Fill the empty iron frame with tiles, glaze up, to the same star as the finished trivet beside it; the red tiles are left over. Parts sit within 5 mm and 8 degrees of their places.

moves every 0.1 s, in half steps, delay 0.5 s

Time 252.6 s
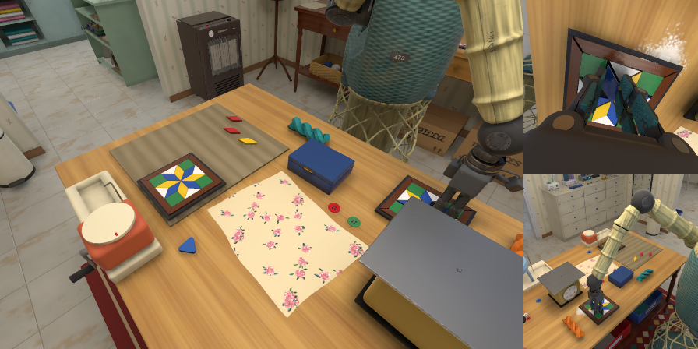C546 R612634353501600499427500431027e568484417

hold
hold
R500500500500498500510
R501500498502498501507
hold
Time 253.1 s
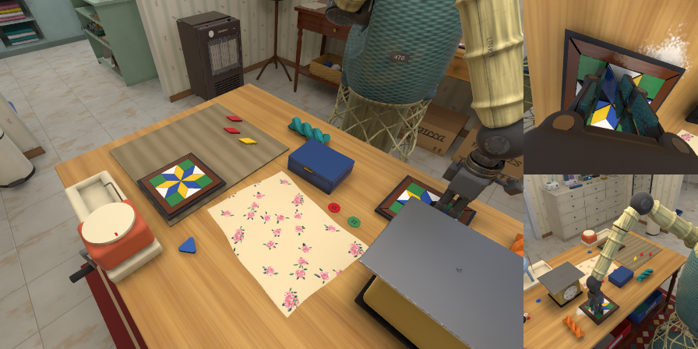C546 R612636352501600499427500431027e569486416

hold
R499494502
R499482502
R494472505
R482464512498500499503
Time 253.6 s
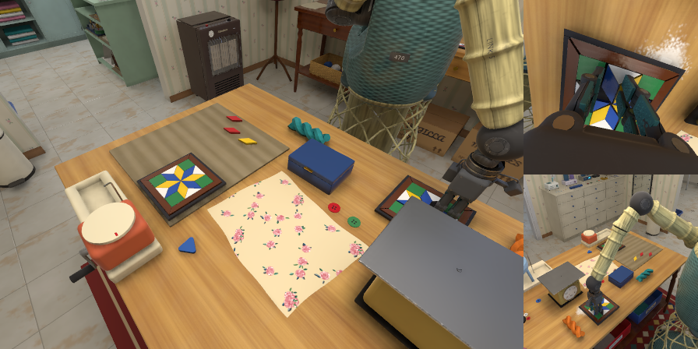C546 R612636352500600499428500431037e569486416

R462460522
R443458535
R428460544502498501500
R418462549
R413470553502498501500e430460546
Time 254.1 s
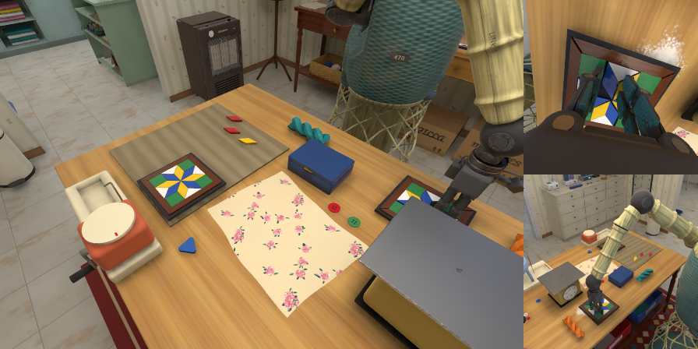C546 R612633352500600500428500431034e568484417

R413480553500496500500
R413488553
R413494553502498501500
R413496553502498501500
R413498553502498501500
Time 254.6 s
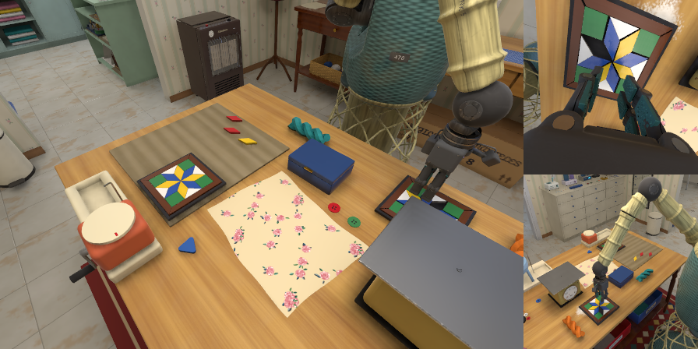C546 R595622362500600499428499430037e555471428

R413500553502498501500
R413500553502498501500e438490544
R414500551502498501500
R413498553500496500500
R414498554
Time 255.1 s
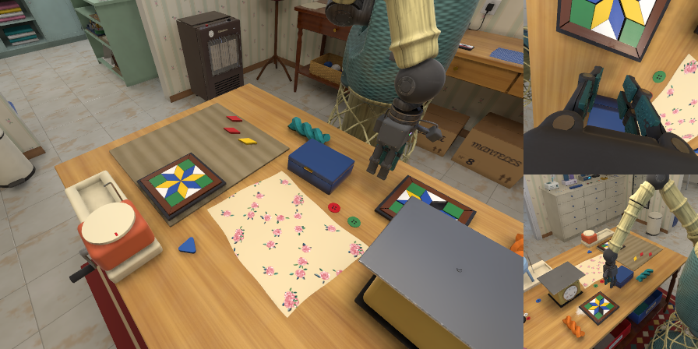C546 R571619377500600499430499428037e538464440

R415500552500498503500
R414500551500498503500
R414500551502498501500e439500557
R413500553502498501500e437504560
R413502553502498501500
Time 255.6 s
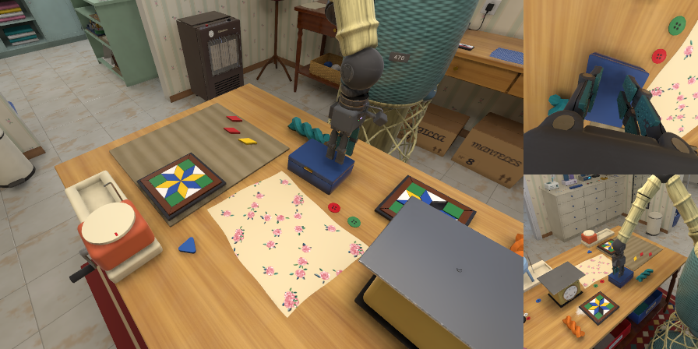C546 R549619390500600499432500427037e520460454

R414504551502498501500
R415506550499498502500
R414514551499498502500
R411522552502498501500
R416530548502496501500e452524539
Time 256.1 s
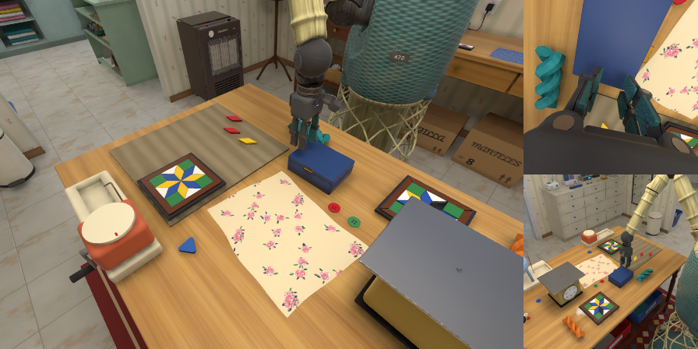C546 R525619405500600499434499425037e504460470

R424538544e457528528
R437540536e468526514
R454536526e478522504
R470526518500500503500e488514496
R483514510
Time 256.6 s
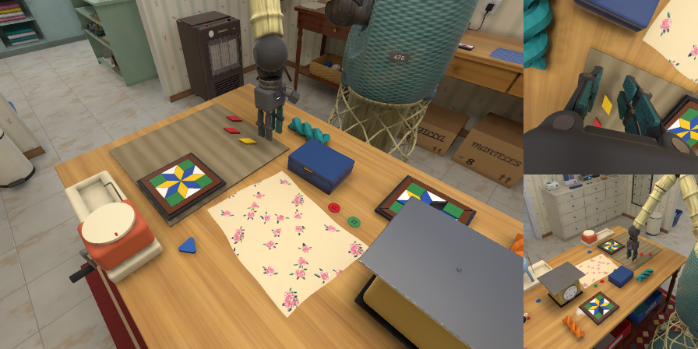C546 R498622422501600499435500424037e489463487

R492506504
hold
R501502498
hold
hold
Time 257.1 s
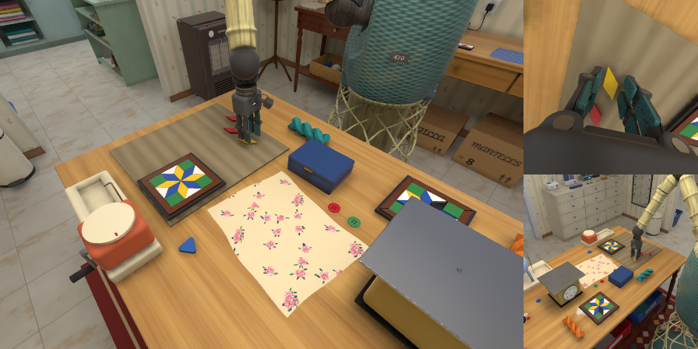C546 R482632431500600499437500423037e479470492

hold
hold
hold
hold
R503498500
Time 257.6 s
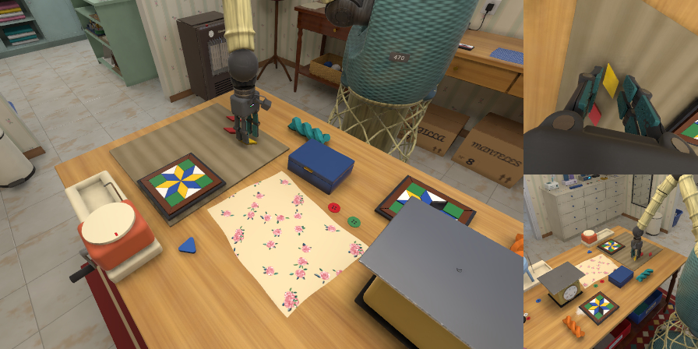C546 R481633431500600499437499423037e479471491

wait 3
R500508500500498500500
R500518500
R500520500
R500516500
R502508501
R502502501
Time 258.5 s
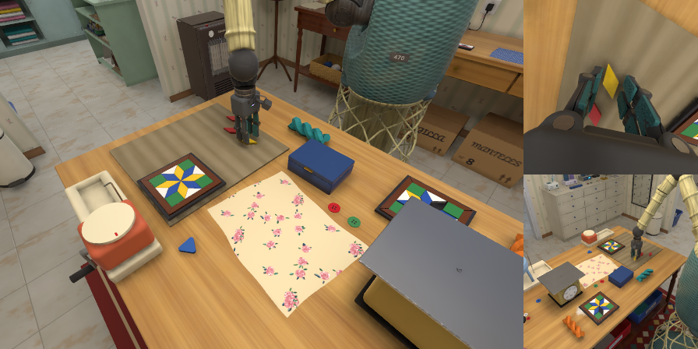C546 R481633431500600499437499423037e479471491

hold
R501500498500500500485
hold
hold
hold
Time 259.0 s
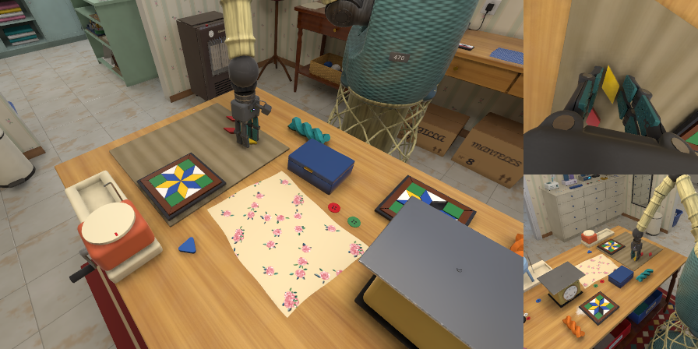C546 R481637431500600499437499422037e479473487

R502498501
R502488501500500500494
R503476500
R515468493500498500500
R529464484500496500500
R547454472502494501500
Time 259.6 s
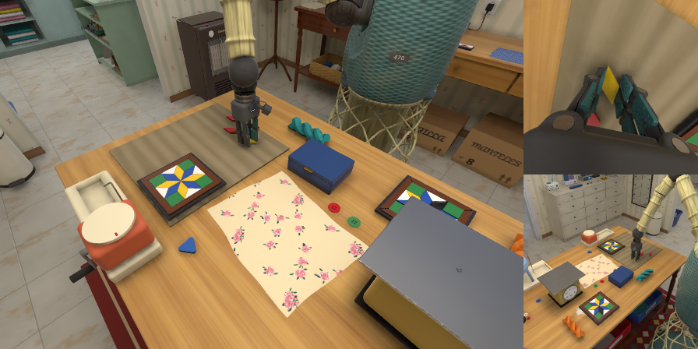C546 R481637431500600499437499422027e479473487

R565448465502492501500e530472497
R579452459500488500500e531476488
R584464455498488499500
R587476452500488497500
R590484451501488498500
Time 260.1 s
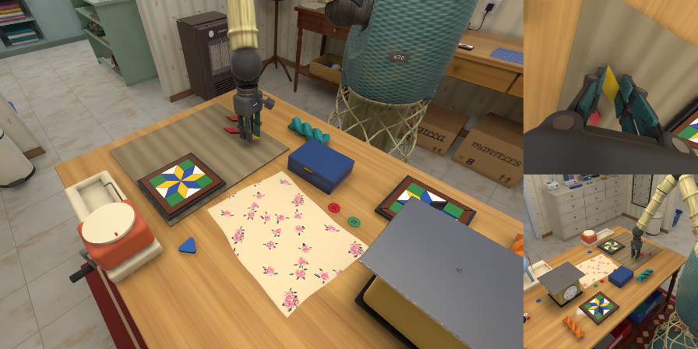C546 R484631430500600499438499421027e481469490

R588492453500488500500
R588496453498486499500e536500447
R590498451500486497500
R586498453500488497500
R586500453498488499500
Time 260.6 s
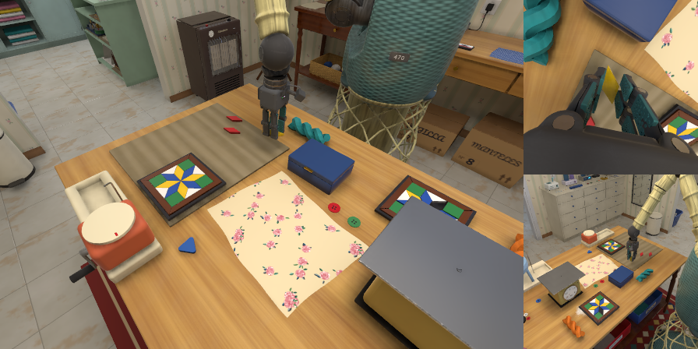C546 R506620418499600499447499415027e492462483

R590500451498488499500
R590500451500488497500
R587500452500488497500e536514450
R586500453498488499500e538514451
R588500453498488499500
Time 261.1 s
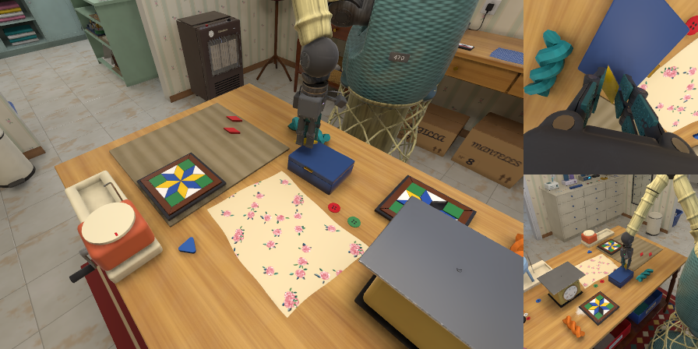C546 R530618405499600500458500409027e505461467

R590500451498486499500
R587500452500486500500
R586502453500488500500
R586504453498488499500
R587506452498488499500
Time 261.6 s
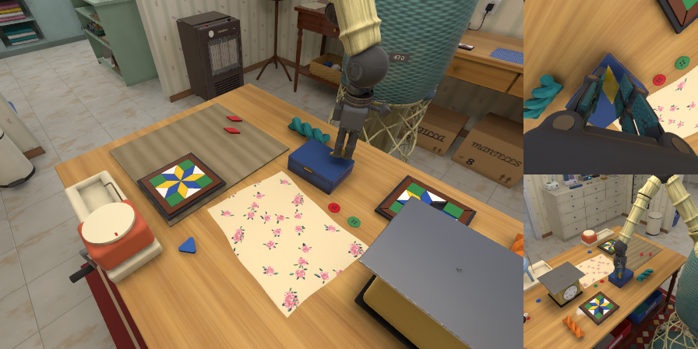C546 R554618391500600500468500405027e518463452

R588510453500488497500e542532452
R588518453500488497500e544538450
R586528453498488499500e550542447
R579540456498488499500
R570548462498490499500
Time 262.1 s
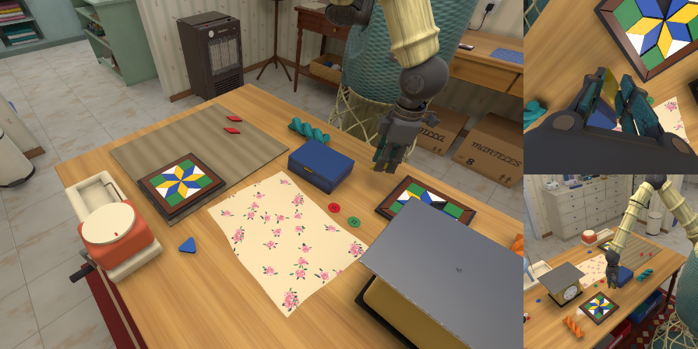C546 R579619378500600499481499402027e532468438

R553544471498492499500
R538532481498494499500
R524518488
R512510494
R504506498
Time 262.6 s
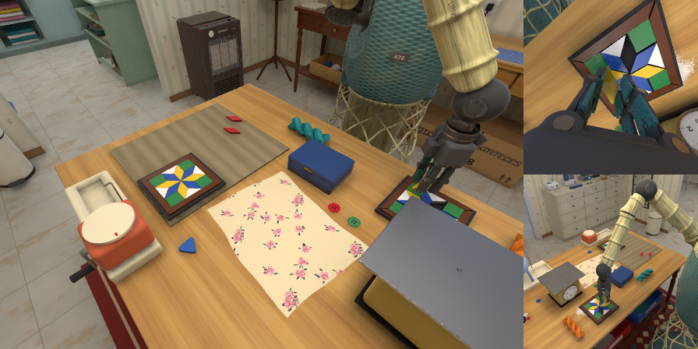C546 R603625365500600500492500400027e546479423

hold
hold
hold
hold
R500500500500498503500
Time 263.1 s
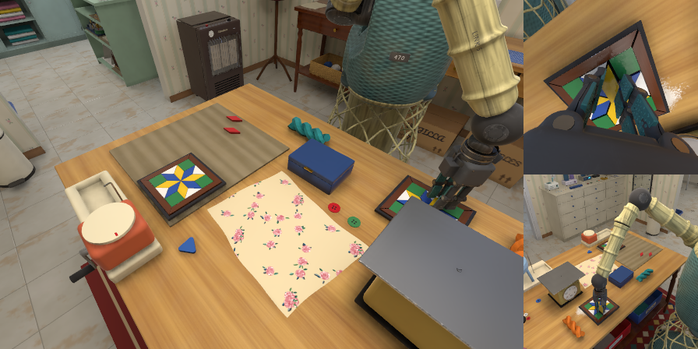C546 R613633360501600499497499400027e553487416

R502500501500496503500
R502502501
R500504500
R500506500
R500508500
R500508500
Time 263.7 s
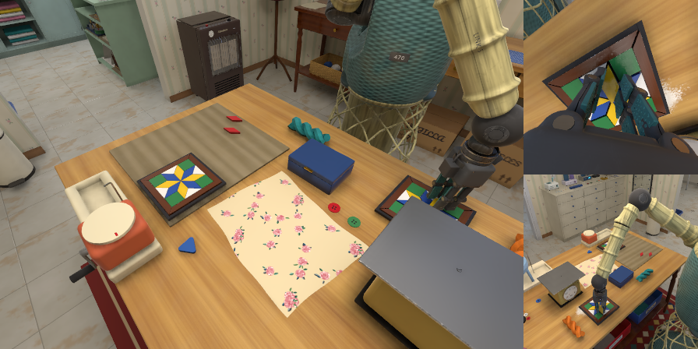C546 R613634360500600499498499400027e554487416

R500506500
hold
hold
hold
R500500500500500500510
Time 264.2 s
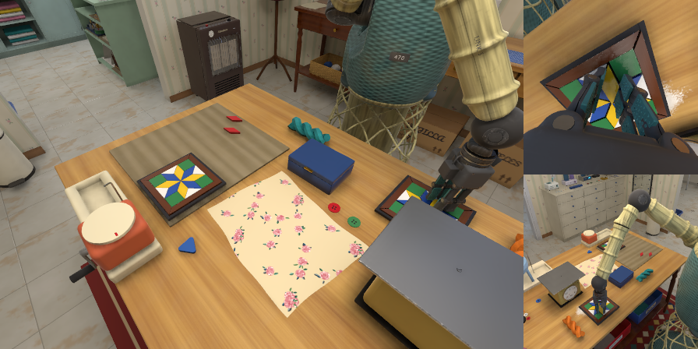C546 R613635360500600499498499400027e555488415

R500500500500500500507
hold
hold
R502494501
R502482501
R500472500500500500540
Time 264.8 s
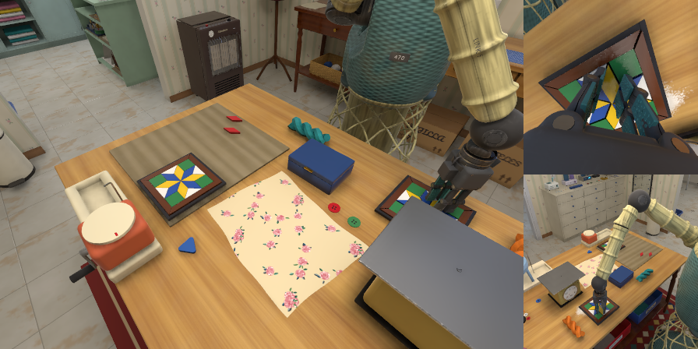C546 R613636360500600499498499400034e555488415

R497464500500500500540
R496452499500500500540
R492440497500500500540
R486434495500500500537e466472527
R483432493
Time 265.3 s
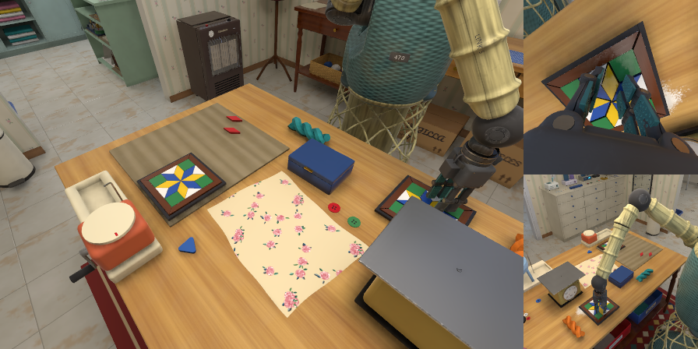C546 R613634360500600499498499400034e555487416

R477434491
R473432490
R474442491
R480460493
R488480496
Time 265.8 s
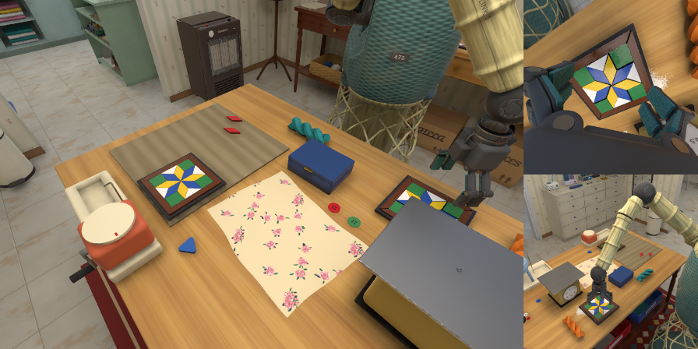C546 R611618359500600499498499400112e549480422

R497494498
hold
hold
hold
hold
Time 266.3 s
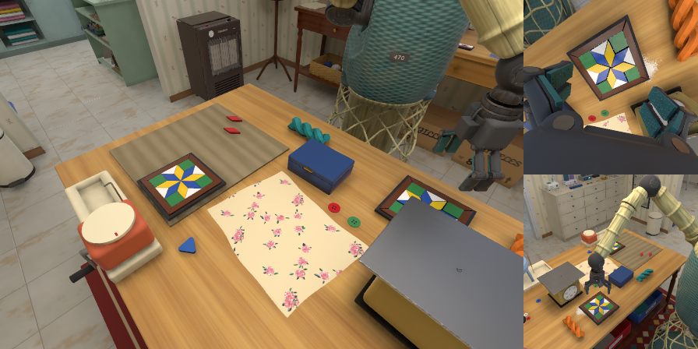C546 R604603357500600499498499400112e541473429

R500500500
hold
hold
hold
hold
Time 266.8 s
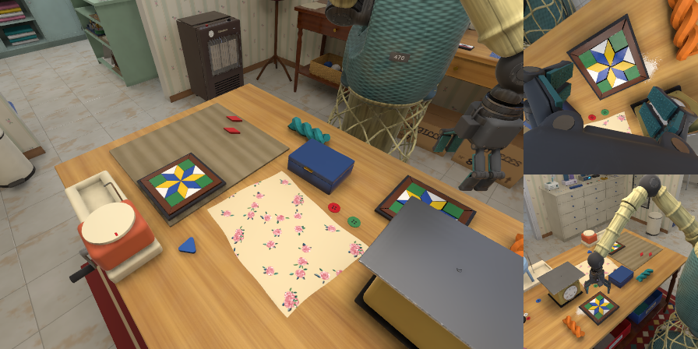C546 R604603357500600499498499400112e541473430

hold
hold
hold
hold
hold
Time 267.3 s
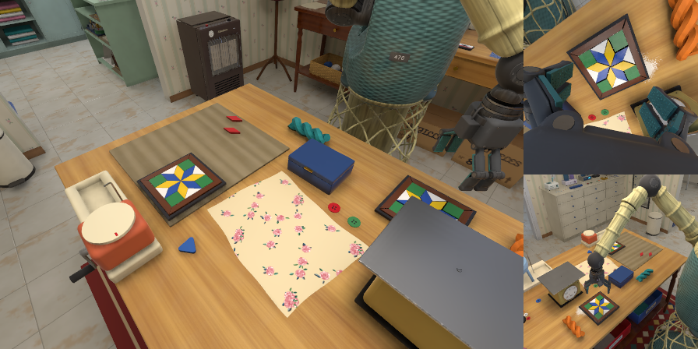C546 R604603357500600499498499400112e541473430

done
